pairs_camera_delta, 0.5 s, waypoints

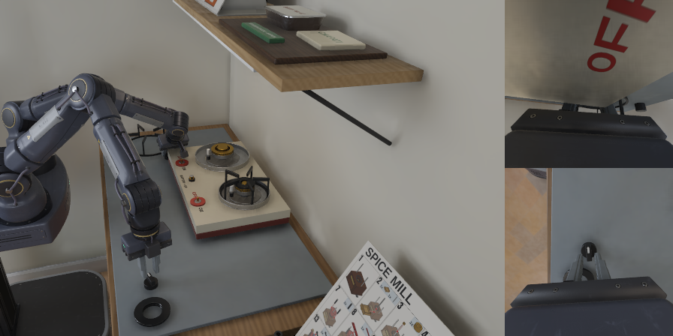R -261 260 1057, -5 87 50, 81 -25 52, 22. L -335 -65 1665, -33 42 85, -87 21 -44, 35. Base. Camera 827, 4 -87 -50

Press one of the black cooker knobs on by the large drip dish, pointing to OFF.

L: position x=+0 y=+0 z=+0 rotation rx=-0.3 ry=+0.1 rz=-0.1 grip=+12 | base forward=+0 left=+0 turn_left=+0.0
